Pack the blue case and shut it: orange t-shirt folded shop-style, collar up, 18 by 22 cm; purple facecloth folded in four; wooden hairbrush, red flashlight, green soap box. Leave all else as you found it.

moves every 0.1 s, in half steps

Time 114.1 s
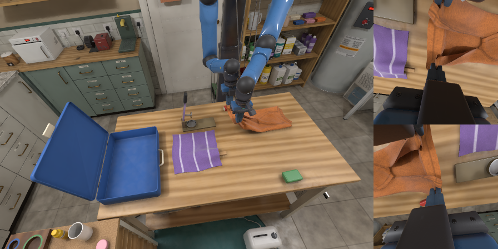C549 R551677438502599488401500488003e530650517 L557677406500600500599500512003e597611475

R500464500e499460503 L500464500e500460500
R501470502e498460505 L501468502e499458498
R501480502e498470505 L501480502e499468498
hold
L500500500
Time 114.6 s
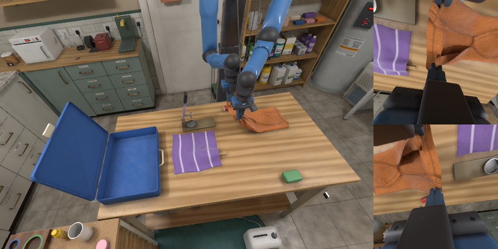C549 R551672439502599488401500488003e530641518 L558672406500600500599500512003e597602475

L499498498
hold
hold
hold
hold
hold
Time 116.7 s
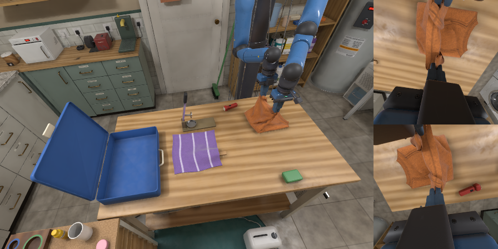C549 R600672446501599488401500488003e578641525 L607672414500600500599500512003e645602482

hold
hold
hold
hold
hold
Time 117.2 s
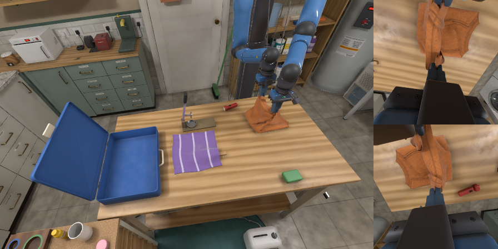C549 R599672446501599488401500488003e578641525 L606672413500600500599500512003e645602482

hold
hold
hold
hold
hold
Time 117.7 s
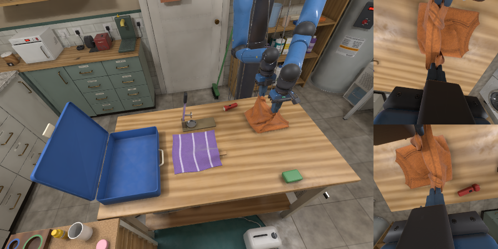C549 R598672446502599488401500488003e578641525 L605672413500600500599500512003e645602482

hold
R513504502497500502500 L513504502499500503500
R521510504495500503500 L520510503500500504500
R525514507495500503500 L523514503500500504500
R525514504495500503500 L523514503500498504500
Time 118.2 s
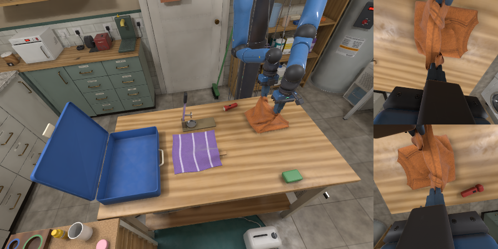C549 R603674447499599485401498488003e578642527 L610674414497600500599503512003e648606484

R523516503493500504500 L521516504500498504500
R524516505493500504500 L520516503497500504500
R522518506495500503500 L521518504497500504500
R521518504495500503500 L521518504500500504500
R521518504493500504500 L518518504500500504500
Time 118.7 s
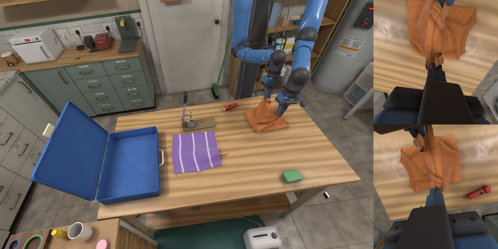C549 R609679448496598479401493488003e578642530 L615679415493600499599507512003e653612487

R521518504493500504500 L517518502500500504500
R518520504495500503500 L517522502500500504500
R518522504495500503500 L517522502498498505500
R518522504494500506500 L516522505498498505500
R516522505494500506500 L516522505498500505500
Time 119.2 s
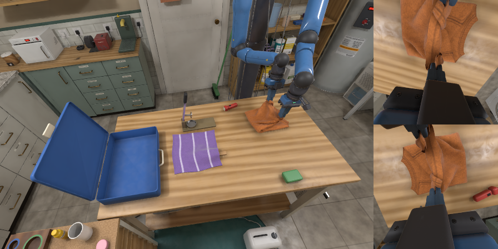C549 R614685449491596474401488489003e577642531 L620685415489599498598512513003e657616489

R516524505496500505500 L515524503499500507500
R516524505496500505500 L514526504499500507500
R515526503494500506500 L513526502498500505500
R515528503494500506500 L513528502498500505500
R514528504493500504500 L514530504499500507500
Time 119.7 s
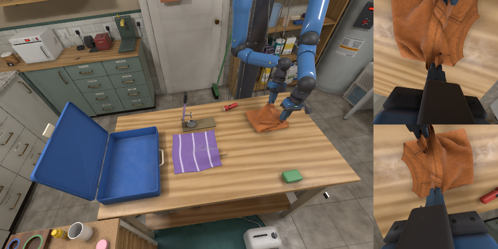C549 R619693450487594469402483490003e578642531 L624693416483598498598517513003e661619491

R514530504495500503500 L514532504499500507500
R515532506496500505500 L513532502498500505500
R514532504494502506500 L511532503498500505500
R511532503494502506500 L511532503499500507500
R511530503496500505500 L511532503498500505500
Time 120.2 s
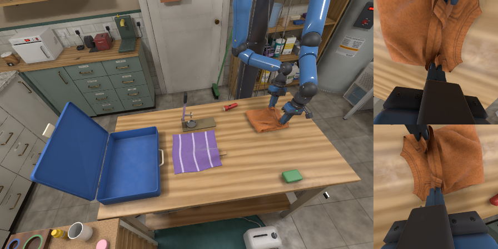C549 R622702451482592464403477492003e579642531 L627702417477597497596523512003e664620491

R506520503 L505520502
hold
hold
R500498500
hold
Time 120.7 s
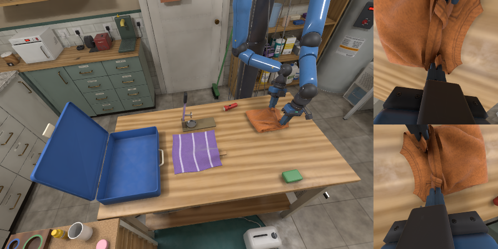C549 R623704451482591464403477492003e579642530 L627704417477597497596524512003e664620491

R500500500500500500523 L500500500501500502522
R502498499 L502500499
R502498499499500503500
R503498498 L502498499
R503498498 L503498498
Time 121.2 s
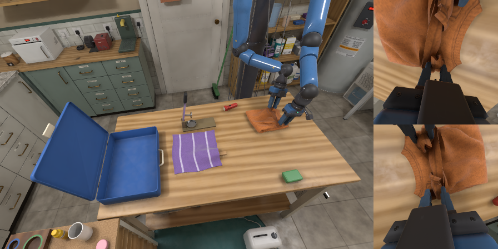C549 R623703450481591463403476492026e580642530 L628704417476597497596524512025e665620490

R503498498 L504498500
R505500502501500497500 L504500500501500497500
R511500503501498493500 L512500500502500492500
R517498502500498488500 L517498502502500487500
R522498502502498487500 L523500503502500487500
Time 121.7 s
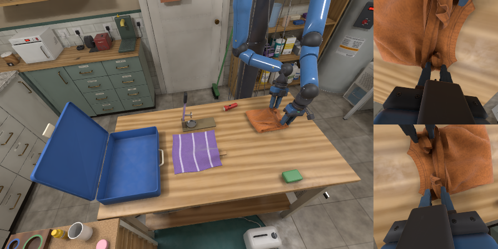C549 R627703451487592464402482491026e580642530 L631704417482598498598518513025e664619490

R525500504504498486500 L526502506502500487500
R528500505502498487500 L528500505501500486500
R527498503502498487500 L527500503501500486500
R524498502502498487500 L524498502502500487500
R520498503500498488500 L520498503501500490500
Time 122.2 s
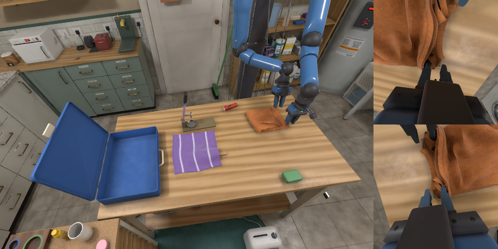C549 R634703452498594465401494488026e580642530 L638704418494600500599506513025e664619490

R515490503500498491500 L514490501501500493500
R513480502502498495500 L511480503501500493500
R510470501500500496500 L511468503
R508464502500500496500 L509466504501500497500
R505476502 L505476502501500497500
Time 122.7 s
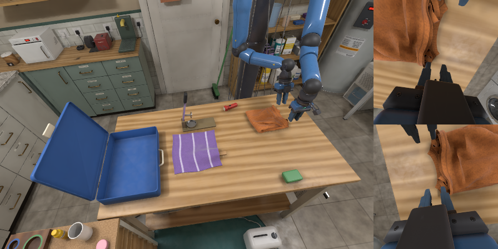C549 R637696452504594466401500488026e579642530 L641697419499600500599501513025e665622493

hold
hold
hold
hold
hold
R501498502 B500498500
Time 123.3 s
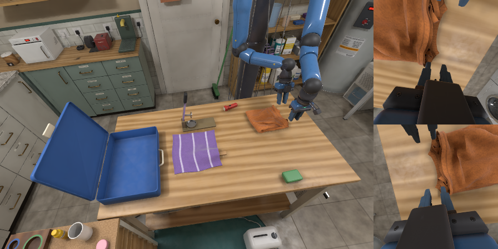C549 R637696452504594466401499488026e579642530 L641697418499600500599501513025e665622493

B501488500
B502474501
B504461501
B504454500
B504452500
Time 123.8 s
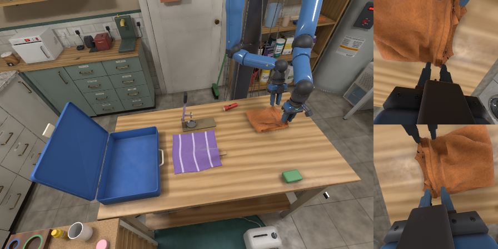C549 R622696449503594466401499487026e564642527 L627697415499600500599501513025e650622490

B504456501
B503464501
B502476500
hold
hold
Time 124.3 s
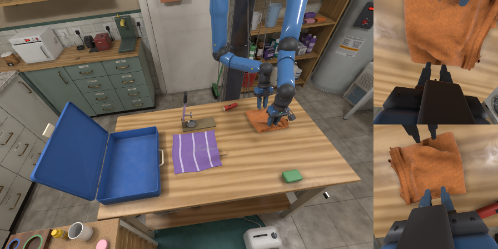C549 R604696445504594466401500487026e548642523 L609697411500600500599500513025e634622486

hold
hold
hold
R493500499
hold
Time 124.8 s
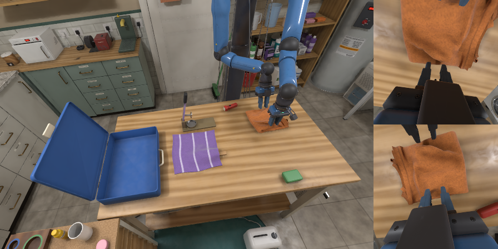C549 R606696445504594466401499487026e548642523 L610697412499600500599501513025e634622486

hold
hold
hold
hold
hold
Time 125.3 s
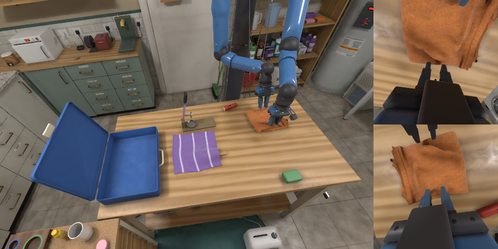C549 R606696445504594466401499487026e548642523 L610697412499600500599501513025e634622486

R497498499e500512500 L497498499e501514502
Re500522500 Le500526504
Re502528499 L501498502e501532506
Re502530499 Le501536506
Re503536496 Le502538503
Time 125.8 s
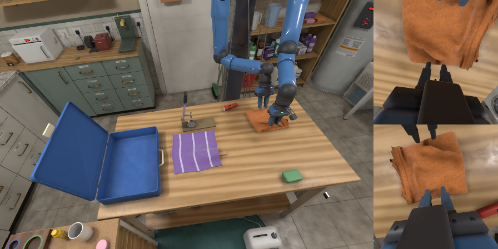C549 R605696445504594466401500487026e548648523 L610696412499600500599501513025e635628487

Re504538495 Le501540502
R500498500e504538495 Le500540500
Re504538495 Le500538500
Re504534495 Le499534498
Re504530495 L500500500e499530498
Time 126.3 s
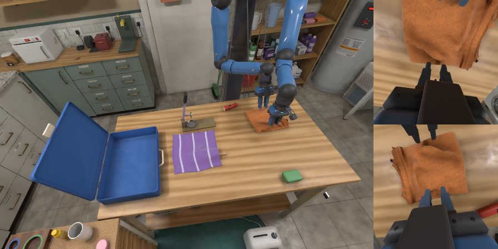C549 R605696445504594466401500487026e549658522 L610696412499600500599501513025e635639488

R500500500e504524495 Le499524498
R500502500e503518496 L500500500e499516498
Re502510499 Le499510498
hold
hold
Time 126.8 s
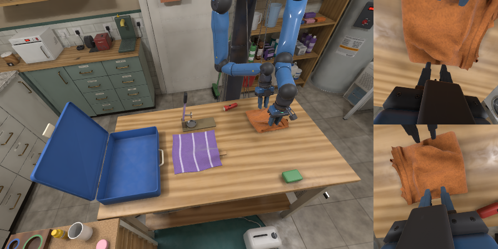C549 R605696445504594466401499487026e550662521 L610697412499600500599501513025e635643487

R486504499503500498500 L487504501501500497503
R470506496508500498503 L474506499500500496504
R463506496510498497500 L469506497500500496500
R464508497510498497505 L467506498500500496505
R464508497510500497500 L469506497500500496500
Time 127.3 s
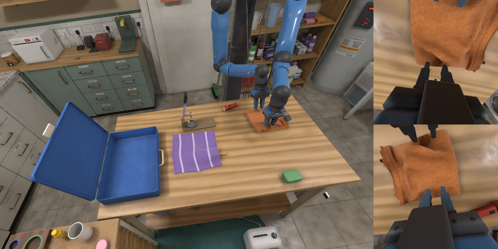C549 R598697444506596472401503486026e548662522 L604698411503600500599497513030e631641486

R466508496510500497507 L469506499502500495500
R466508496510500497500 L469506499502500495500
R466506496510500497500 L469506499500502496504
R466506496510500497500 L469506497500502496500
R464506497510498497503 L469506497500500496500
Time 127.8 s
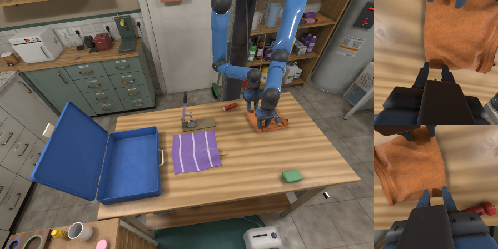C549 R589699443510598481401507487033e547662523 L595700411508600501599492512034e624636482

R464508497510498497500 L469504497500500496500
R468506495508500498500 L472504500500500496500
R482502496 L484502500
R495500498502500499500 L496500500
L500500500
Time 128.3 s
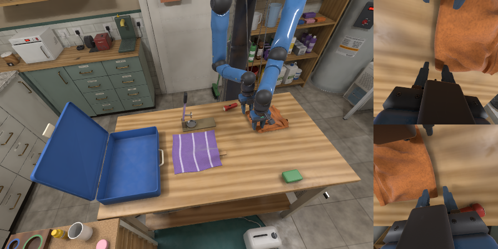C549 R582701442512598487401511487036e546662522 L589701410511599501599489512034e620631480

hold
R501500502
R501506502 L501506502
R502512499501500502500 L505512504
R503514498503500501500 L506514506
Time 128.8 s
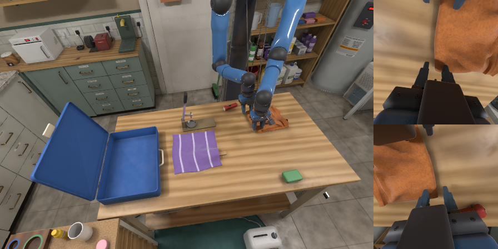C549 R582702442512599488401510487036e546662522 L590702410511599501599489512034e620631480

R504512500503500501500 L505514504
R504512500 L505514504
R504514500503500501500 L505512504
R503514501 L505512504
R502512499 L505512504
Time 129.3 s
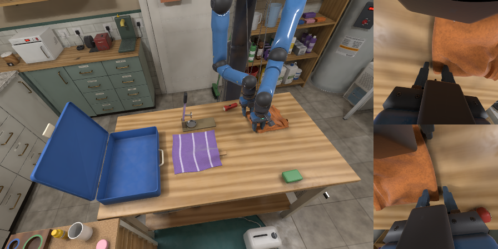C549 R583706442511599490401510487036e547662521 L591706412510599501599489512034e621633481

R502508499 L503508505
L501504502
hold
hold
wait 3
R498500501 L499500498
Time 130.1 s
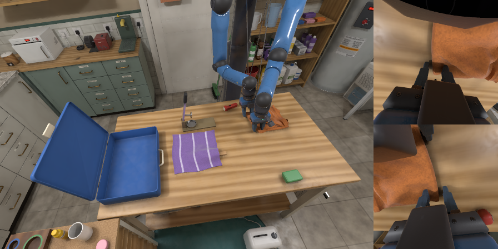C549 R584707442511599490401510487036e547662521 L591707412511599501599489512034e621633481

hold
hold
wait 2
R500502500 L501502502
R500504500
R500504500 L500502500
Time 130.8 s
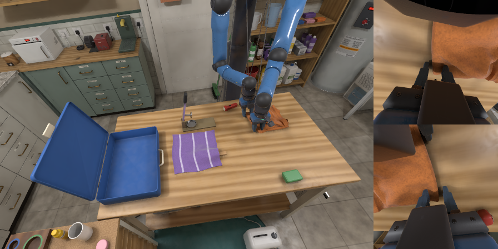C549 R583707442511599490401510487036e547662521 L591707412511599501599489512034e621633481

R502506499
L500502500
hold
R500502500 L500502500
R500504500501500502500
L500502500
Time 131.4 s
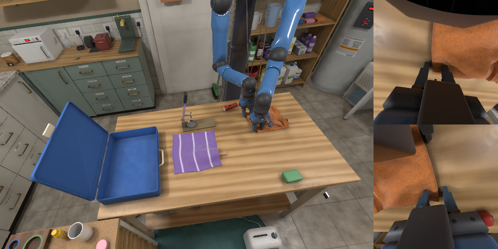C549 R583708442511599490401510487036e547662521 L591708412511599501599489512034e621633481

hold
L500502500
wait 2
R500494500501500497500 L500494500
R500486500502500495500 L500486500502500499500
R497490499 L498488501501500497500
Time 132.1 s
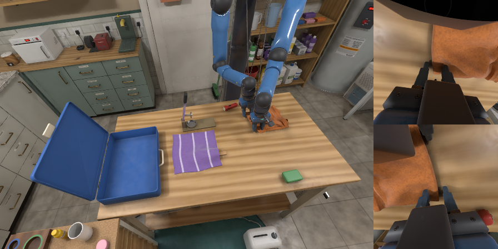C549 R583707442513599491402512487036e547662520 L591707412511599502599489512034e621633481

R495496498501500497500 L496494500501498497500
R495498498500500496500 L493500499501500497500
R495500498501500497497 L492500498
R496504500500500500497 L496504500499500498500
R498508501 L498508501
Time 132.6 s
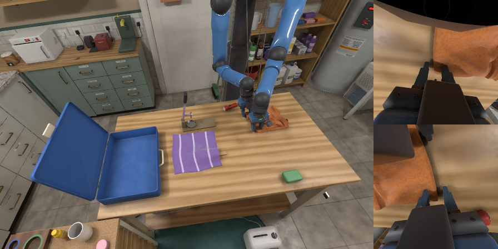C549 R582707442515599492402514487036e547662521 L590706412513599502598487512034e619630479

R500506500
hold
hold
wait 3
L500500500
R500502500 L500502500
